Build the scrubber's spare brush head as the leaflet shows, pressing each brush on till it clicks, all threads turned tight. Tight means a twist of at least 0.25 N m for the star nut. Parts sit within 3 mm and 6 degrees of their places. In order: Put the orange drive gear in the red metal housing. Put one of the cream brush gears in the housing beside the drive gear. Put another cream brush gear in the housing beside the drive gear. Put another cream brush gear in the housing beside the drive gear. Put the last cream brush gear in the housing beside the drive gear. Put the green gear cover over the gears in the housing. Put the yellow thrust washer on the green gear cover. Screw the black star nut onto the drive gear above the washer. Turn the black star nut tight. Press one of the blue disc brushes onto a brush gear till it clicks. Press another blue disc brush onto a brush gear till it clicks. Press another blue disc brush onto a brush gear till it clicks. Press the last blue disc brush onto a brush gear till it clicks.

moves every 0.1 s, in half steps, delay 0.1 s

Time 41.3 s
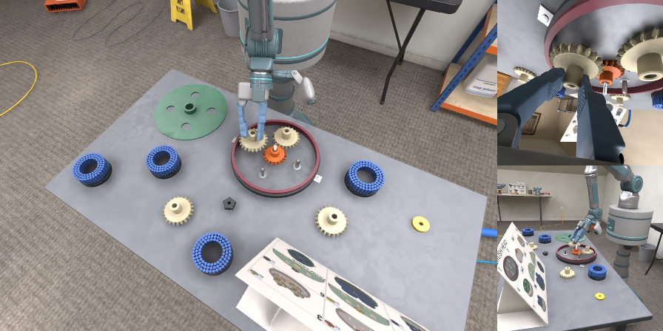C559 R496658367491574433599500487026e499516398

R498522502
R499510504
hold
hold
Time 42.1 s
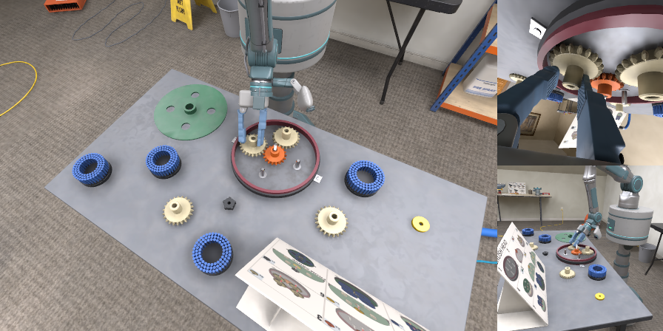C559 R496664367492574433599500488037e498522395

hold
hold
R502486502
R504472501498498500500
R500454500
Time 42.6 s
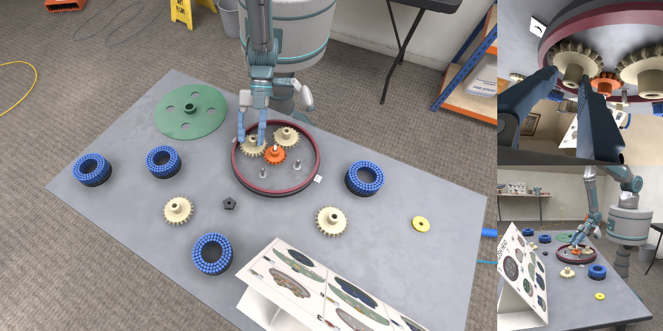C559 R496661367492574433599500488037e499520396

R489444493500502500514
R467444472500506500500
R446454452500510500500
R427470437500512500500
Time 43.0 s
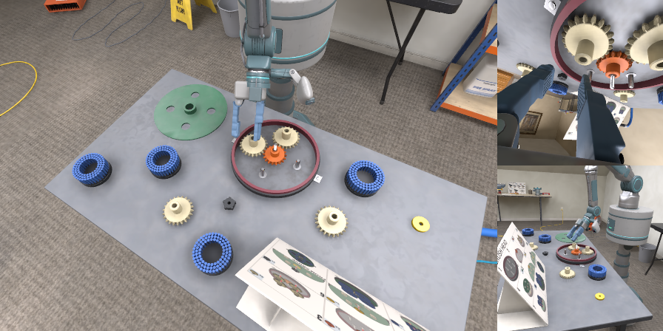C559 R492652363490574433599500486051e498511401

R421484431502512500500
R418496429502512500500
R418502429500512500500
R418506430500510500500
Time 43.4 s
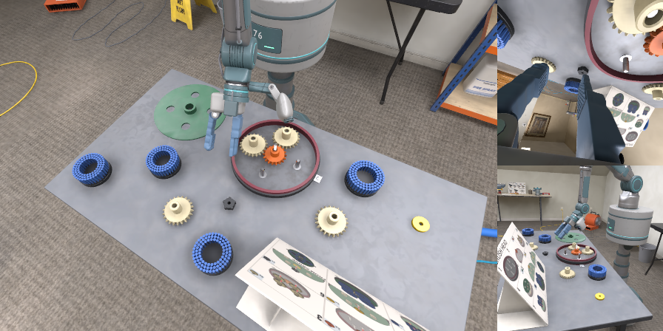C559 R473650346484575435597500476051e490509405

R418508430500510500500
R421510430500510500500
R421512429498510501500
R427512435498508501500
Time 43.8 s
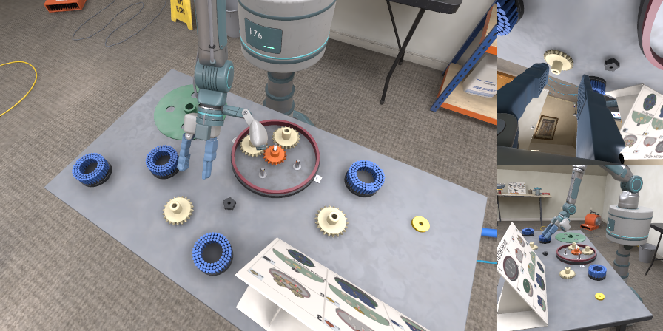C559 R456653330480575437595499469051e483516403

R435512444501506502500
R454506459501504502500
R470502475
R486500490498502501500
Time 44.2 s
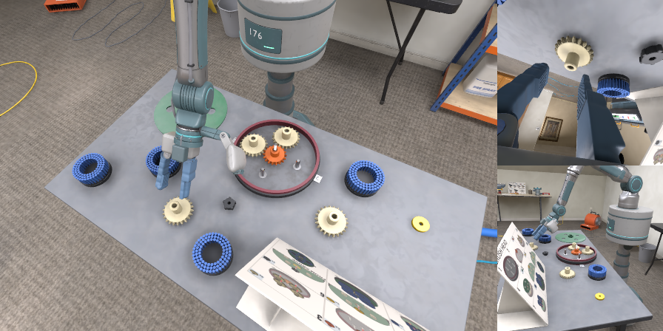C559 R445656321478575438594500466051e479522402

hold
hold
hold
hold
hold
